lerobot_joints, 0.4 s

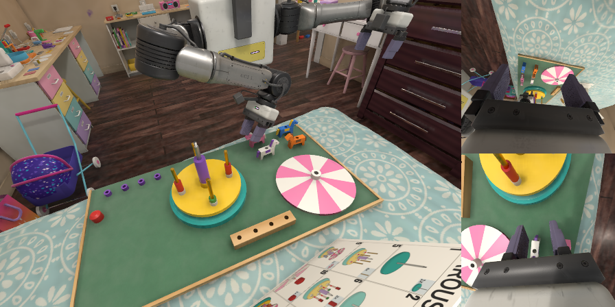R joints 102 19 -117 116 83 -100 -12, 440 -131 125, 18 -56 -81, -95 -30 0, 40. L joints 87 70 -66 118 108 -98 -36, 419 321 289, 1 -24 -97, 100 4 0, 94. Torso joints 167. Base. Camera 926 -345 542, -70 20 -68, 36 93 -9
{"right_j1.pos": 102.4, "right_j2.pos": 18.9, "right_j3.pos": -116.9, "right_j4.pos": 115.8, "right_j5.pos": 82.8, "right_j6.pos": -99.8, "right_j7.pos": -12.4, "right_grip.pos": 42, "left_j1.pos": 87.0, "left_j2.pos": 69.7, "left_j3.pos": -65.8, "left_j4.pos": 118.1, "left_j5.pos": 108.2, "left_j6.pos": -98.3, "left_j7.pos": -35.6, "left_grip.pos": 100, "t1.pos": 167.3, "forward.pos": 0.0, "left.pos": 0.0, "turn_left.pos": 0.0}

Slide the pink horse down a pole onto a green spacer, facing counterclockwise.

{"right_j1.pos": 99.0, "right_j2.pos": 9.8, "right_j3.pos": -111.9, "right_j4.pos": 114.2, "right_j5.pos": 93.8, "right_j6.pos": -98.4, "right_j7.pos": 6.6, "right_grip.pos": 42, "left_j1.pos": 87.0, "left_j2.pos": 69.7, "left_j3.pos": -65.8, "left_j4.pos": 118.1, "left_j5.pos": 108.2, "left_j6.pos": -98.2, "left_j7.pos": -35.6, "left_grip.pos": 100, "t1.pos": 168.2, "forward.pos": 0.0, "left.pos": 0.0, "turn_left.pos": 0.0}
